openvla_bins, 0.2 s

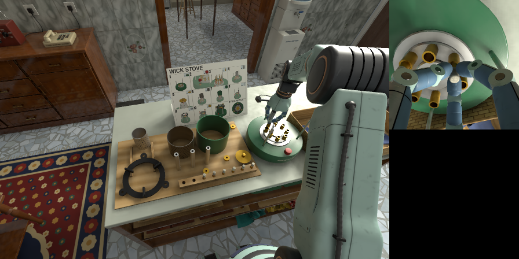R 359 -45 814, 0 65 76, 61 -60 51, 7, tips 0 -11 146, 10 6 146, -10 6 146. Base. Head -12 50. Camera 1534, 0 -64 -77

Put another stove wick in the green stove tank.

128 128 128 128 128 128 0 128 128 128 128 128 128 128 128 128 128 128 128 128 128
